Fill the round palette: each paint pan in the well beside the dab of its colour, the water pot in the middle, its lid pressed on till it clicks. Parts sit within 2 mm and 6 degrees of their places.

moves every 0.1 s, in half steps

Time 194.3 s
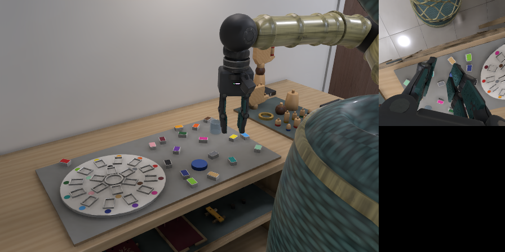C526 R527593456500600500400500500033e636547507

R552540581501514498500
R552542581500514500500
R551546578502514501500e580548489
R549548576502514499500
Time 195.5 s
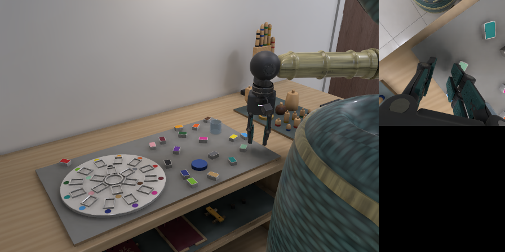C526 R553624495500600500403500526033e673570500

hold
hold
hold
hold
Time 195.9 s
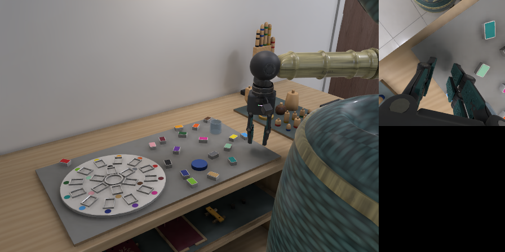C526 R553624495500600500403500526033e673570500

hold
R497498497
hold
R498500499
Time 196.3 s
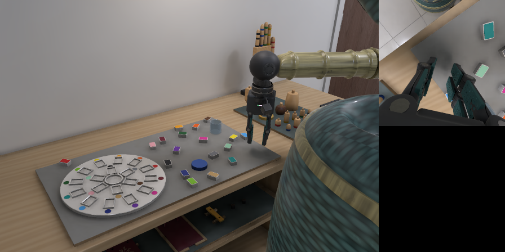C526 R552623495500600500403500526033e673570500

hold
hold
R475494499500504500500
R448488502500508500500
R416494504500510500500
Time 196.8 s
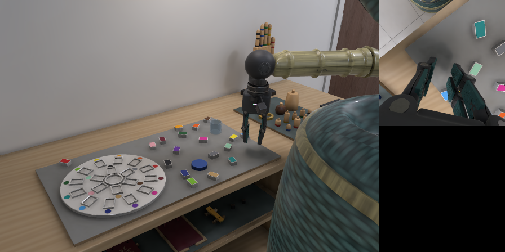C526 R547622495500600500404500529033e667568503

R401506504500512500500e405494536
R416516504500510500500e417504529
R446520502499508502500
R475512499
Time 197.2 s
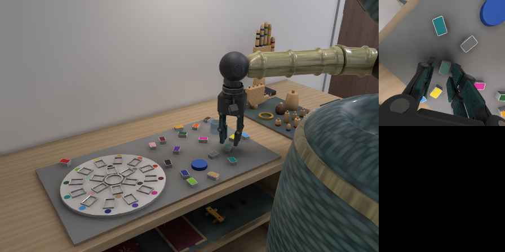C526 R530625496500600500407501536033e650568509

hold
R498500499
R498500499
R498502499
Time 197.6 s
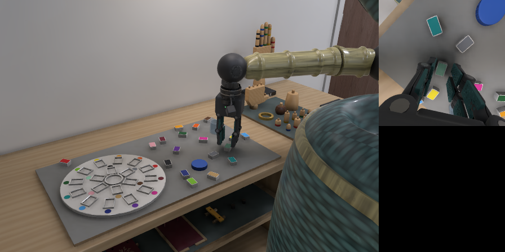C526 R529626496500600500407500536033e649568509

R501510498
R504518499501498498500
R504516501
R500510500
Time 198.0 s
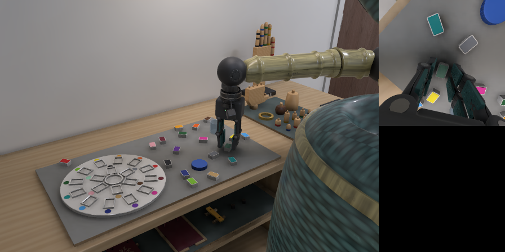C526 R530628497501600500407501535033e649569509

R499506498
R501502498500500500484
R500500500
R500500500500502500500
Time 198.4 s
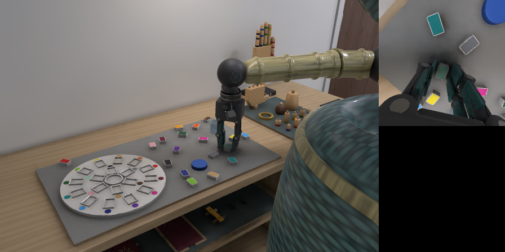C526 R530629496500600500407500536033e649569509

hold
hold
hold
hold
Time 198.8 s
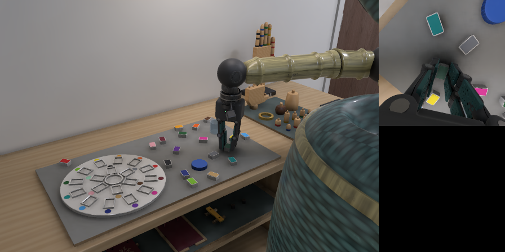C526 R530629496500600500407500536020e649569509

hold
hold
R498482499500500500496
R496468499500502500500
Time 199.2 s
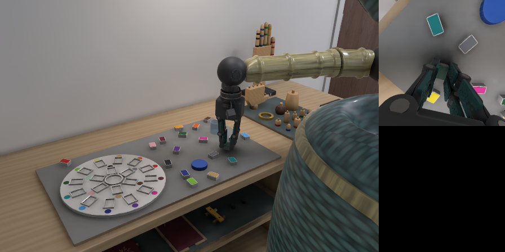C526 R529627497500600500407500536020e649569509

R482466491502510501500
R464476482500520500500
R438484470500528500500e434490513
R418488461500534500500e411490515
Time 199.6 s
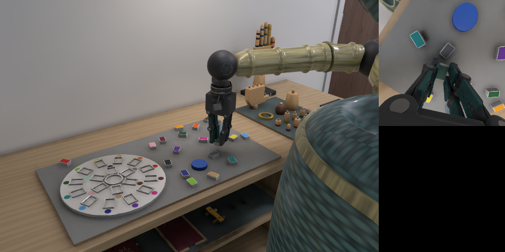C526 R519622492500600500414500552020e641565511

R410492456500536500500e401486512
R408496456499536502500e403482506
R410496456499536502500e404484502
R410496456499534502500e401490499
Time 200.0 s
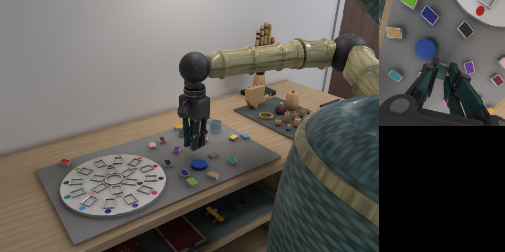C526 R500621483501600500432501573020e619562513

R408494456501534502500e402488496
R408494456502536501500e401482489
R410494456500536500500e404486486
R410494456499536502500e405488482
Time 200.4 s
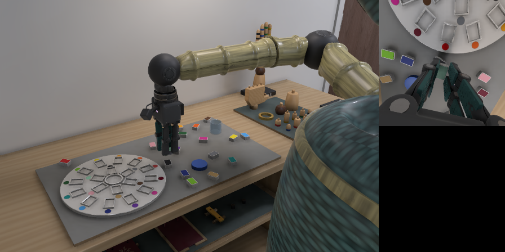C526 R479620473501600500454500589020e597559511

R410496456499536502500e406488478
R410498456499534502500e407490474
R408498456501534502500e405490469
R410500456501536502500e408492466
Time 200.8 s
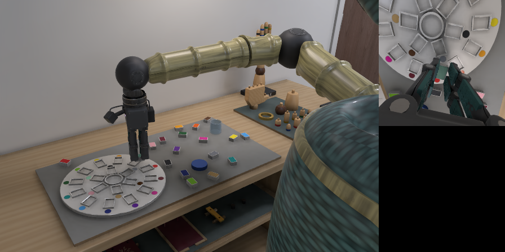C526 R460619464500600500479500598020e576556505

R410500456499536502500e412498465
R412500457499536502500
R416502460500536500500
R423504462502534501500
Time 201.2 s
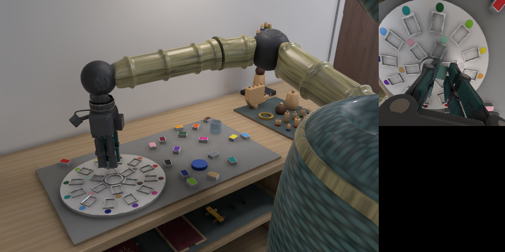C526 R443620456501600500504500600020e556555497

R443506474501526502500
R465506484499520502500
R483504493
hold
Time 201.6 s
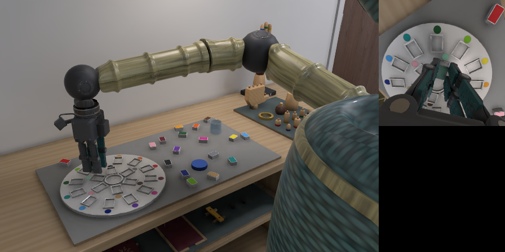C526 R433621452500600500519500598020e547555492

hold
hold
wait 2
R502500501
hold
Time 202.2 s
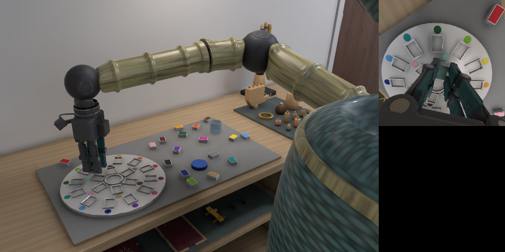C526 R434621452500600500519500598020e547555492

hold
hold
R504516499
R506530500
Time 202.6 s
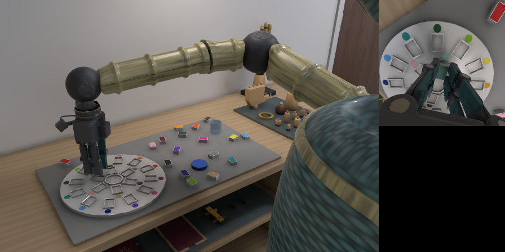C526 R434623452500600500519500598020e548555492

R504532501
R502522501
R501512498
hold
hold
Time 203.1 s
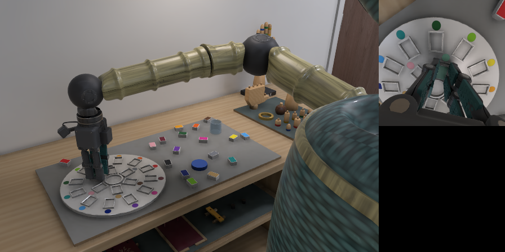C526 R435627452500600500519500598020e548558493

R500506500
hold
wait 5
R500504500500500500510
R500498500500500500505
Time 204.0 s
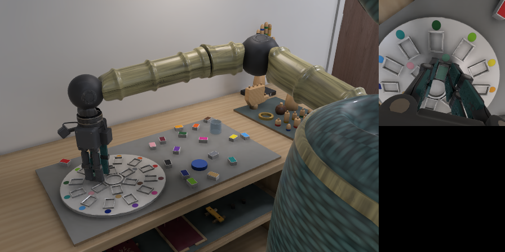C526 R435627452500600500518500598030e548558493

R500488500
R501476502
R512470516
R526470532500498500507e534490518
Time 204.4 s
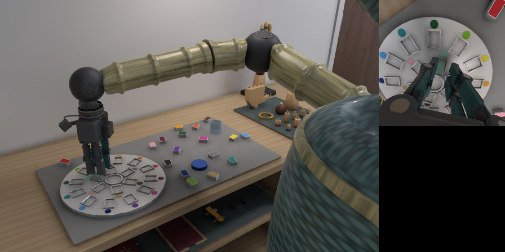C526 R436622454500600500518500598025e549555493

R547480555e554494530
R561490573500498500500e572500539
R567498579e578504540
R567504579500498500500e579504536
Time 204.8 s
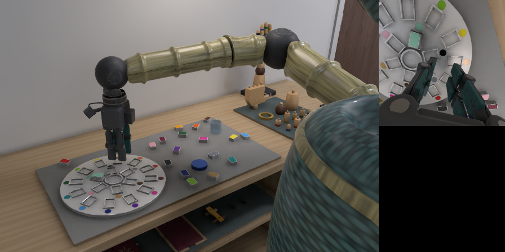C526 R450620470500600500517500599032e564555501

R569504581e580504533
R569502581501498498500e579508530
R569500581
R567502579
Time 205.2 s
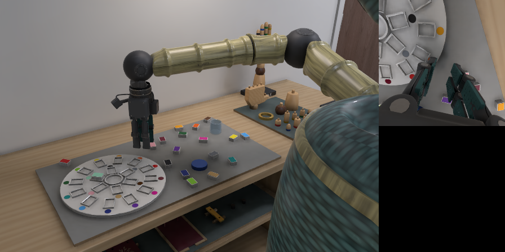C526 R465621487500600500516500599032e582556507

R567504579500498500500
R567504581
R569506581501498498500e570514515
R567506579
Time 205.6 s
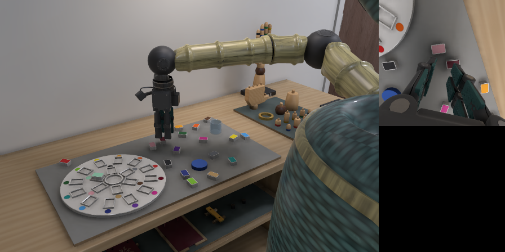C526 R478622503500600500514500599032e599558511

R564510576
R557510570502498501500
R544512552
R528514533
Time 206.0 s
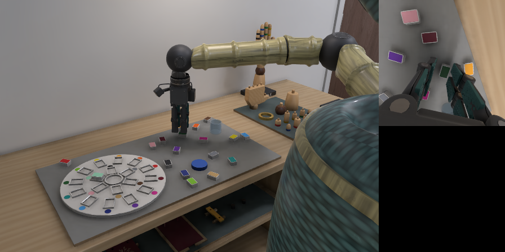C526 R491624518499600500513500599032e611560512

R512510516501500498500
hold
hold
hold
hold
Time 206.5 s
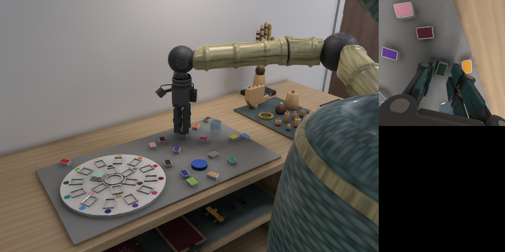C526 R492625519500600500513500599032e613561512

hold
hold
hold
R498500499
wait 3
R502512499
R505522497
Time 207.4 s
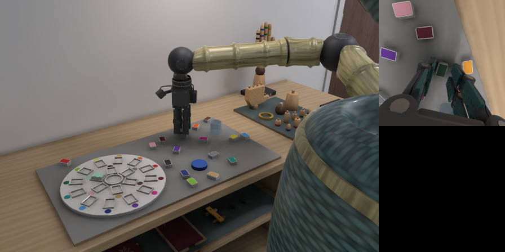C526 R492627519500600500513500599032e612561513

R502522499
R500512500
hold
R501502498500500500484
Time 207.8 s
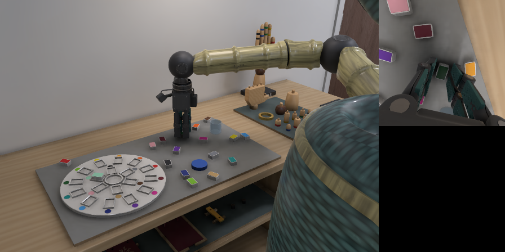C526 R493629519500600500513500599032e613563513

hold
R500500500500498500500
hold
hold
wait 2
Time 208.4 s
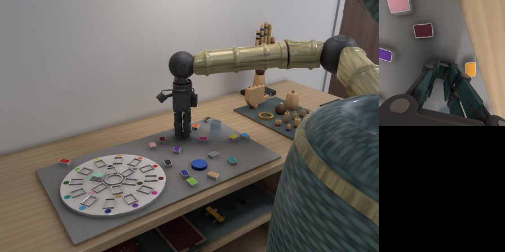C526 R493630519500600500512500599020e613563513

R500482500e500500500
R497468497
R486464484500498500500
R469470469500496500500
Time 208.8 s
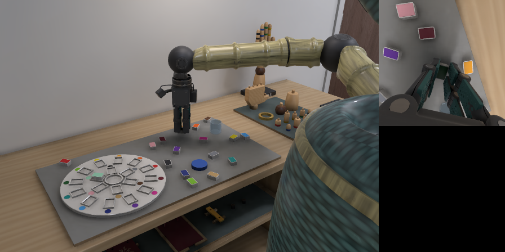C526 R492624518500600500512500599020e612561513

R448476448500496500500
R432480431500494500500
R424484423500494500500e422490489
R424484423500494500500e421492486
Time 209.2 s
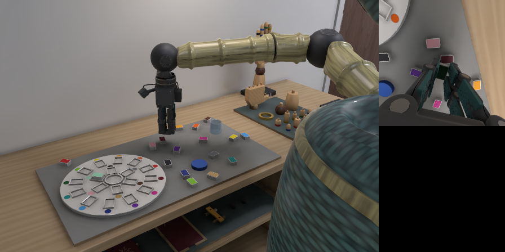C526 R478620504500600500508500600020e598558511

R424488423500494500500e419494484
R426490423500494500500
R424492423499494502500
R424494423499494502500
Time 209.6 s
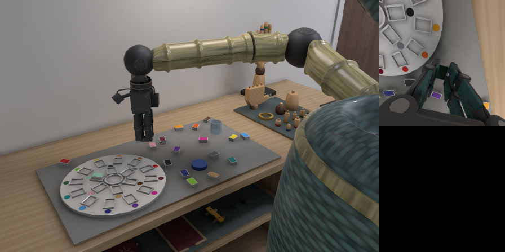C526 R461618488500600500503500600020e580556507

R426496421499494502500
R426498423500494500500
R425500425500494500500e416504464
R425504425499494502500e419508463
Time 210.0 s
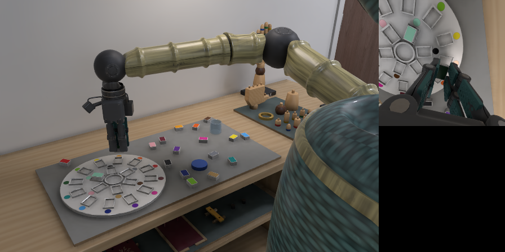C526 R445617471501600500499500600020e562555499

R426506423499494502500e420508459
R426508423
R429510426500496500500
R437514435500494500500
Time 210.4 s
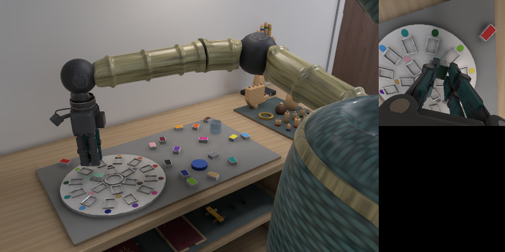C526 R428619455501600500495500600020e544556490

R453518452501494502500
R469520469
R485514486499498502500
hold
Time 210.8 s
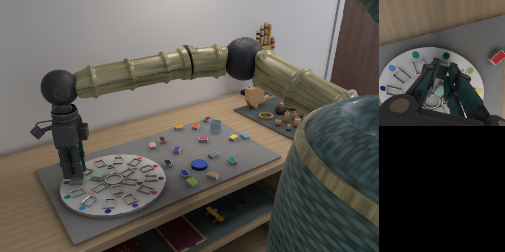C526 R421623447500600500492500600020e536558484

hold
R501498498
R501498498
hold
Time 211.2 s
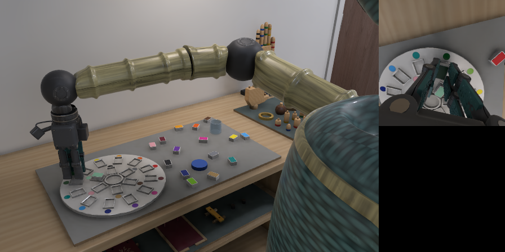C526 R421623447500600500492500600020e536558484

hold
R502500501
R502500501
hold
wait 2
